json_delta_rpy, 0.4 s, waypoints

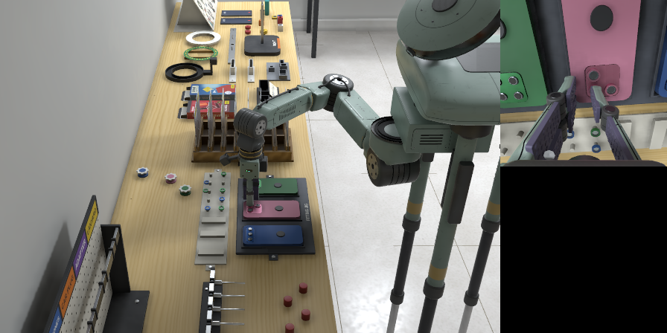R 597 -91 44, 1 0 -100, 9 100 0, 19. Base. Camera 591 1365 1120, 0 -83 -55, -100 0 -1

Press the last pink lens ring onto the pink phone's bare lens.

{"arm": {"position": {"x": 0.0, "y": 0.2, "z": -1.6}, "rotation": {"roll": -0.3, "pitch": 0.2, "yaw": 0.0}}, "base": {"forward": 0.0, "left": -0.2, "turn_left": 0.0}}
